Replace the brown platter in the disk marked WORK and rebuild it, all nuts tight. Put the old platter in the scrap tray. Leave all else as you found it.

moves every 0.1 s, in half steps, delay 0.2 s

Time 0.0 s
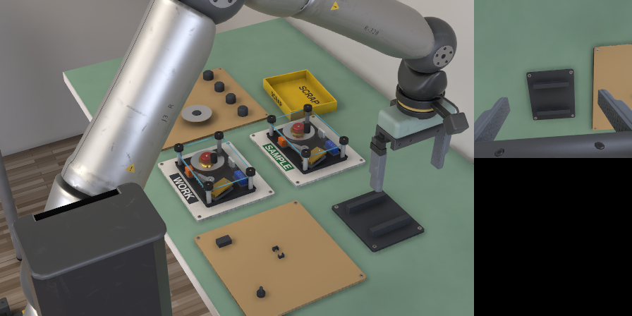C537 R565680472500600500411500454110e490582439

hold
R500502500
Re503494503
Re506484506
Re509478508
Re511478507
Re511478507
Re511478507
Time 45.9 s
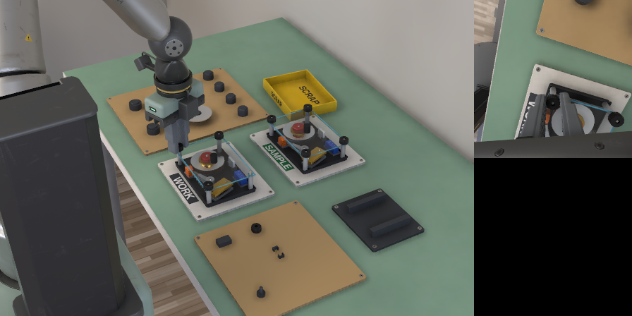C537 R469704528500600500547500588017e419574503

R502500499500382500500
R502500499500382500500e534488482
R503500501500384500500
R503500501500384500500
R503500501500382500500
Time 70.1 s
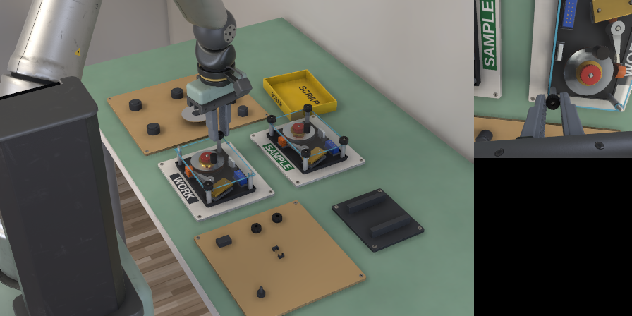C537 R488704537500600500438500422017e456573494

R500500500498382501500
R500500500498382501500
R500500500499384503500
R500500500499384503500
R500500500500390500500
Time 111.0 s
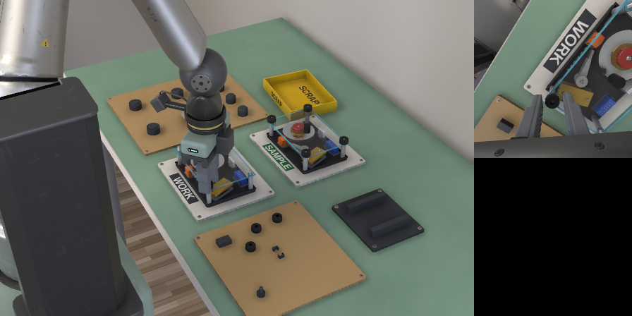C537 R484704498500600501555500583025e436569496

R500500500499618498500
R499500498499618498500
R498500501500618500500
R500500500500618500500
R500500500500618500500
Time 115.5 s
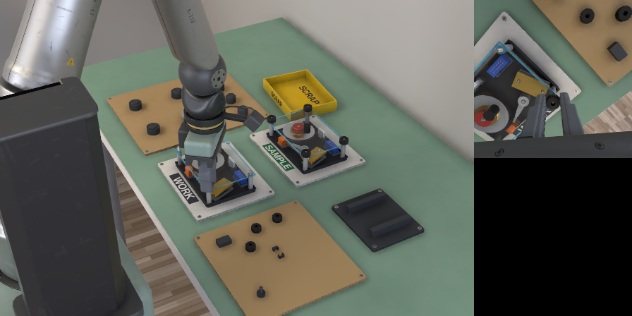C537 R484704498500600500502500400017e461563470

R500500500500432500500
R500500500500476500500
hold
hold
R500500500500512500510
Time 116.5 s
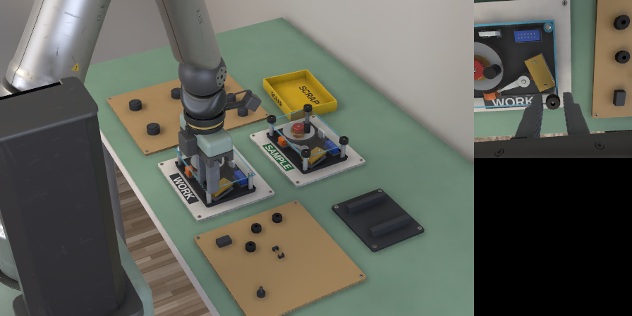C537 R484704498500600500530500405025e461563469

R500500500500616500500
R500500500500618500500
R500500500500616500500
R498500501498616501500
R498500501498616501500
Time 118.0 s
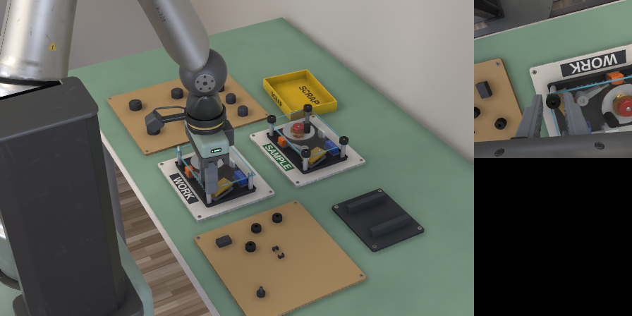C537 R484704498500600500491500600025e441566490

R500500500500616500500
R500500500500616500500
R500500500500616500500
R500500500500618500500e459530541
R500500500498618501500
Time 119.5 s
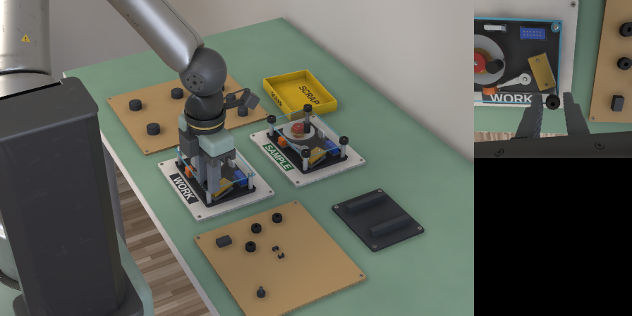C537 R484704498500600500556500417025e420583511

R500500500500438500500
R500500500500402500500
R500500500500386500493
R500500500500382500500
R500500500500382500500
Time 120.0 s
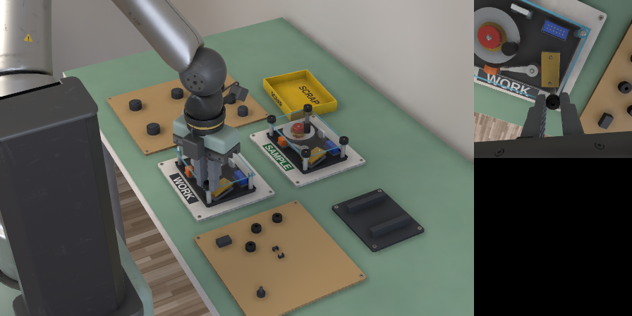C537 R484704498500600500591500460016e426577506

R500500500500382500500
R500500500501382502500e533476468
R500500500501384502500
R500500500500384500500
R502500499500382500500
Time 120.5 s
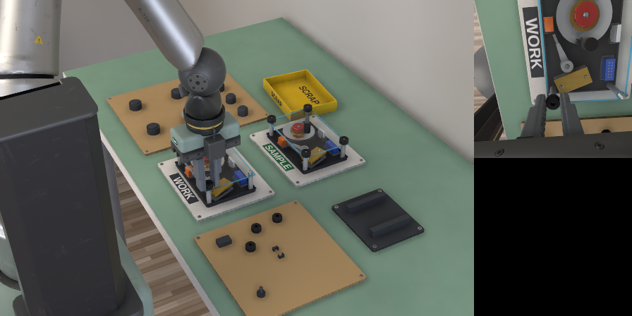C537 R484704498500600500576500565016e435569496

R502500499501382502500
R502500499501384502500
R502500499500384500500
R502500499500382500500
R501500502500382500500
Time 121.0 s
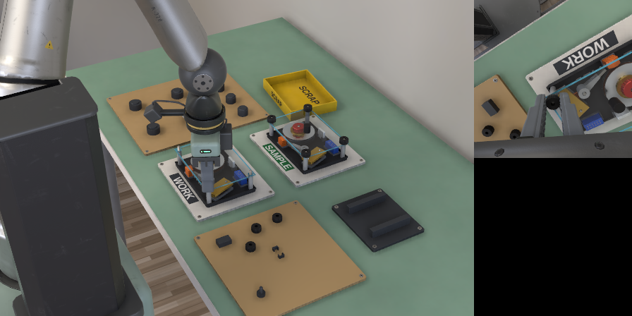C537 R484704498500600500475500597016e444565487

R501500502500384500500
R501500502501382502500
R501500502501382502500
R501500502500384500500
R501500502500384500500
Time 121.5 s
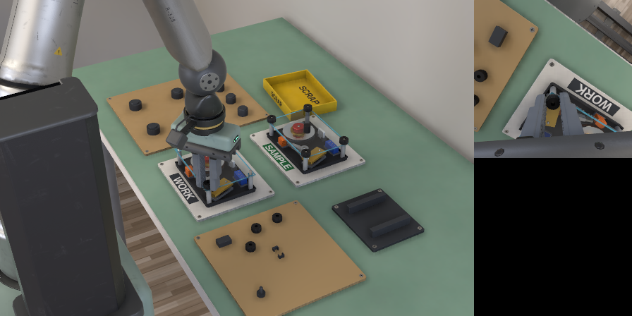C537 R484704498500600500402500520016e451563480

R501500502501382502500
R501500502501382502500e521498480
R501500502501384502500
R500500500500384500500
R500500500500382500500
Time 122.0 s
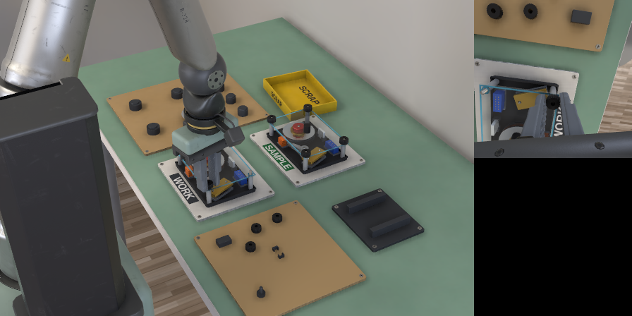C537 R484704498500600500439500421016e457563474

R500500500500382500500
R500498500501384502500
R500496500501392502500
R500496500500434500500
R500498500500478500500
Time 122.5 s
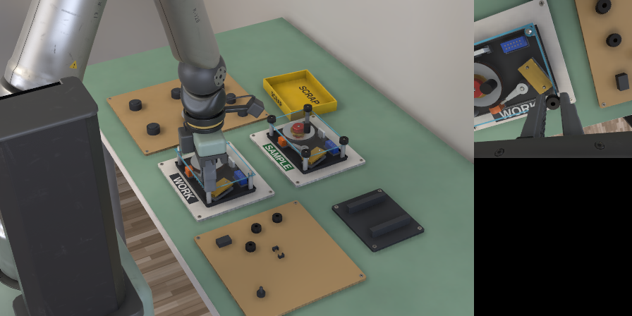C537 R484703498500600500544500410016e463562467

hold
R500500500500500500500
R500498500500506500500
R499488498500542500500
R505478496500580500500
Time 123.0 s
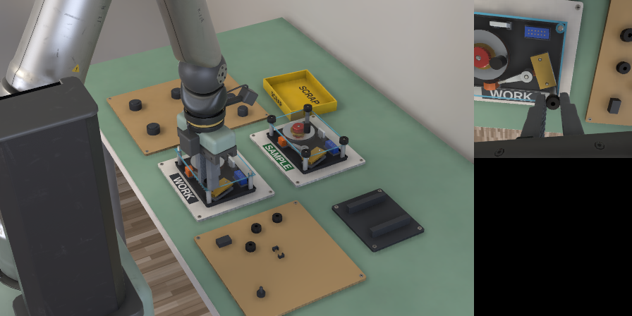C537 R484703498500600500561500420016e463562466

R523476486500598500500
R544480475500600500500
R560488465500598500500
R570496458500598500500
R576502456498598501500
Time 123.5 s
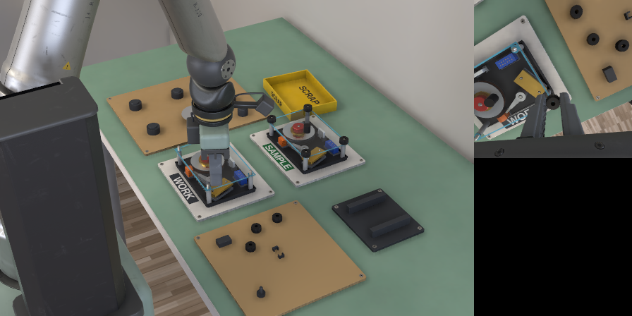C537 R491698494500600500486500401016e459560464

R576504456497598499500
R574508456497598499500
R570518458499598498500
R559538463500598500500
R547552471500600500500
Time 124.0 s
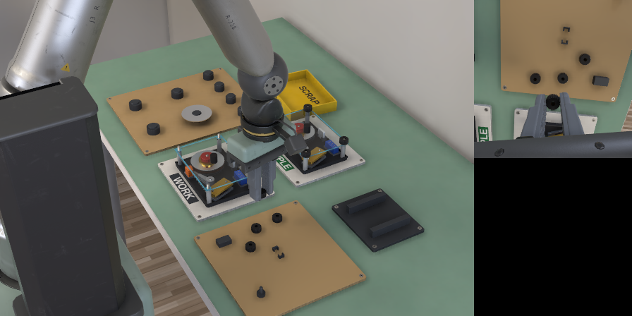C537 R511699482500600500412499453016e468564466

R528554484499600498500
R511546494499592498500
R502534499499556498500
R500522500500518500500
R500512500
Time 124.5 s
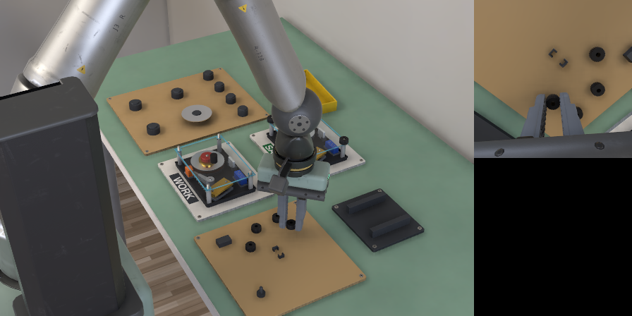C537 R520712477500600500408500539016e478574474

R500506500
hold
R498502501
hold
R500500500
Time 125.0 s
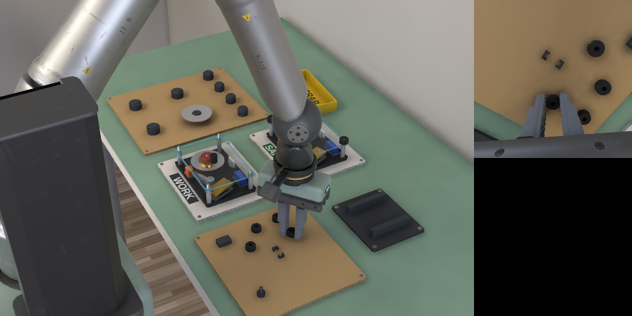C537 R520714477500600500409500542016e480575474

R500500500500500500510
hold
hold
hold
R500494500
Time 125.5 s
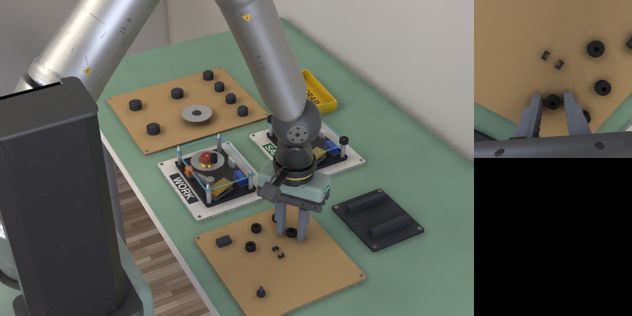C537 R520714477500600500409500542026e480575475

R499468503500506500500
R492440509500514500500
R472424530500520500500
R451422556500524500496
R436442578500526500500
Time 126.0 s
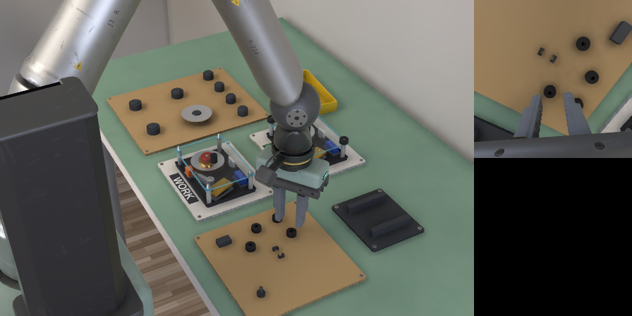C537 R517703480500600500414500550026e469568474

R425468591498528501500
R420488596498530501500
R419498597500532500500
R420504596500532500500
R427510590500530500500
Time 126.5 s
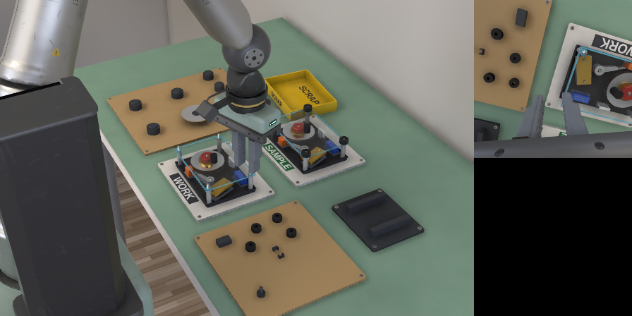C537 R497694504500600500431500572022e448563482

R452528558500528500500
R480542523502526499500
R496540506503522501500
R500530500501516502500
R500518500500508500500
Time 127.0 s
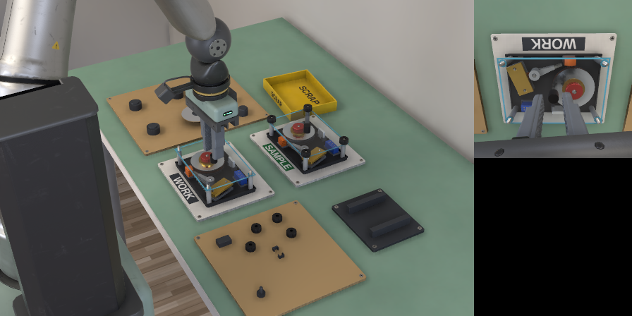C537 R486702518500600500451500587022e443568492

R502508499
hold
hold
hold
hold
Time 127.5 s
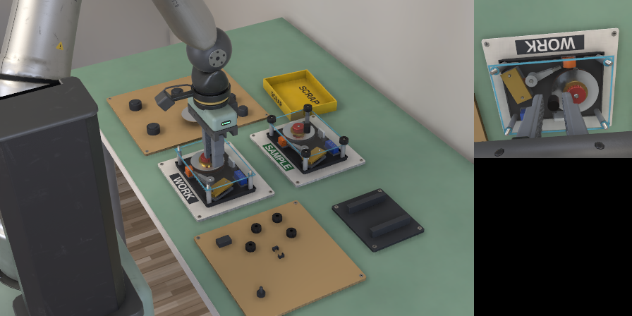C537 R486705518500600500454500589022e444569494

R500500500500500500485
hold
hold
hold
R500490500500500500495
R500472500
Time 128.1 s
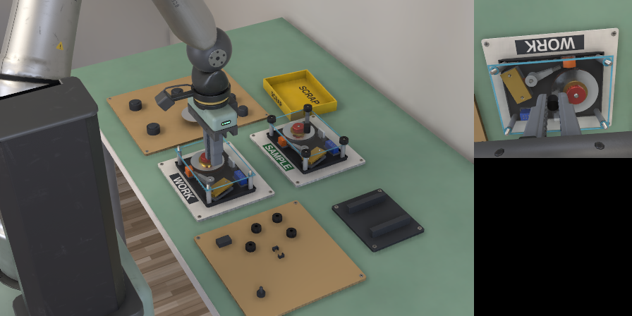C537 R486705518500600500454500589013e444569494

R506460498
R515458495
R543466484
R583482466
R613496454
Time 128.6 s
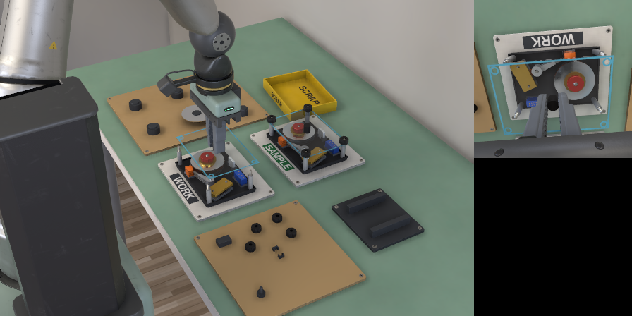C537 R491695516500600500454500589013e443565488

R622500449
R622500449
R622500449e571532504
R622500449
R625500450
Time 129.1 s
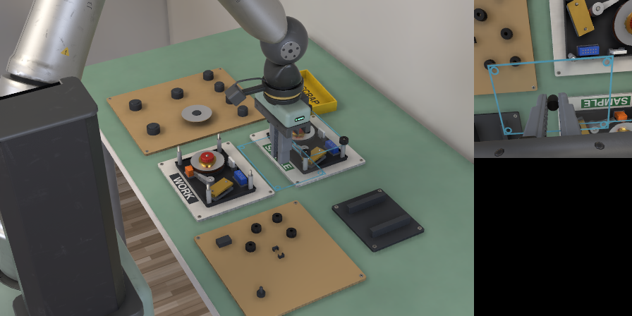C537 R523695502499600500454500589013e462572488

R625504450
R621508451
R598520459
R563538473
R528538489
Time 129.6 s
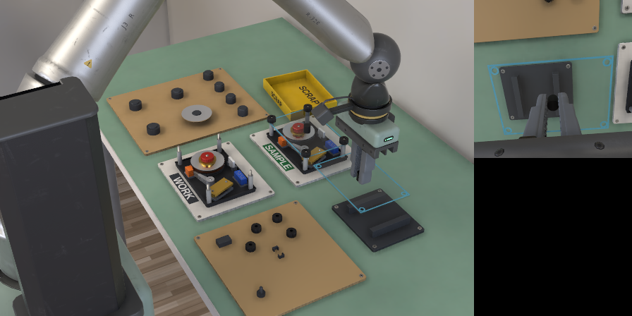C537 R555697489499600500454500589013e483584486

R508520499
hold
hold
R500500500
R500514500
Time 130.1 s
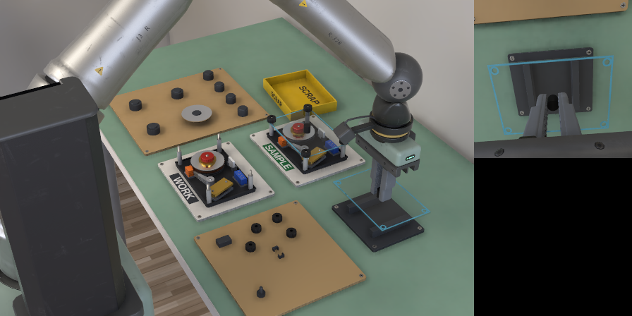C537 R559702488500600500454500589013e487588486

R498540501
R498546501
R499526498
hold
hold
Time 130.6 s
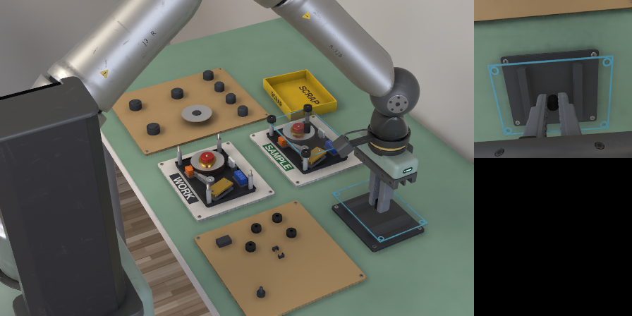C537 R559709488500600500454500589013e490592487

hold
R498502501500500500510
hold
hold
hold
R500486500500520500500
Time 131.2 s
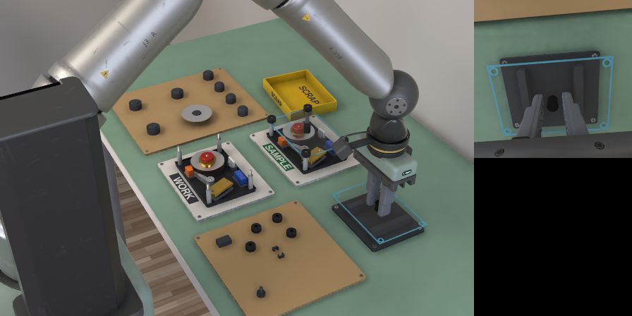C537 R559710488500600500454500589023e490592487

R499462503500558500500
R475448513500584500500
R438448529500592500500
R412462544500592500512
R397482551500592500500
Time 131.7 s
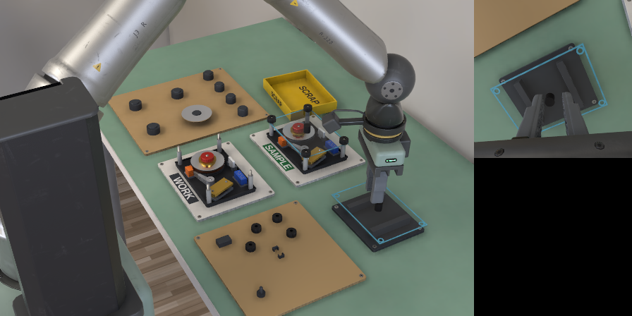C537 R552700491500600500508500600023e480587492

R393496553500592500500e403480551
R391500551500592500500
R389500554498592501500
R389500552498594501500
R389502554500592500500
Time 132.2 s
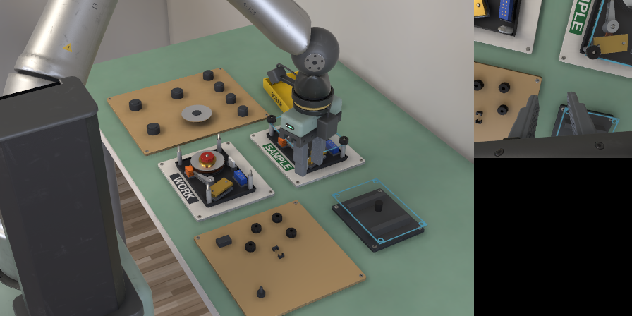C537 R523698505500600500582500558035e454581504

R391500553500592500500
R391500553500592500500
R391504553500592500500
R405516544500592500500
R430538532500594500500
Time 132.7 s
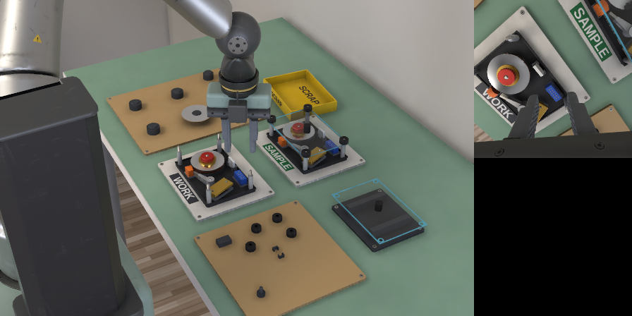C537 R493698520501600500597499474035e423582511

R462546519501594502500
R485538507501592502500
R496524501500570500500
R500514500500534500500e492522513
hold
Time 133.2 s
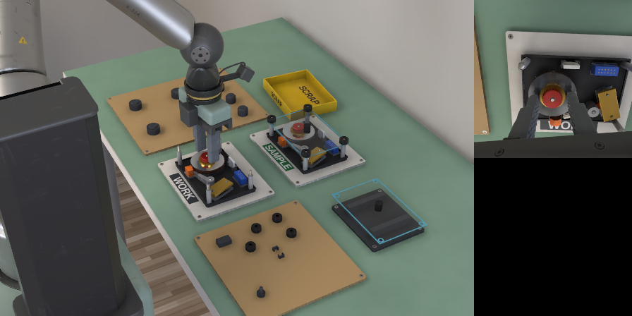C537 R483707524500600500547500411035e412593518

hold
R500500500
hold
hold
R500500500500490500482
R500500500500474500500
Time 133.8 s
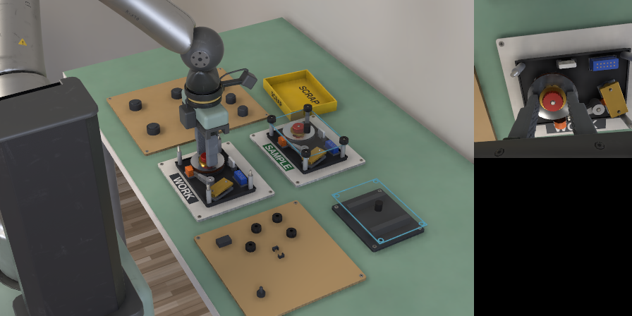C537 R483708524500600500543500410035e411594519

R500500500500436500500
R500500500500400500500
R500500500500384500500
R500500500500382500500e532468481
R500500500501382502500
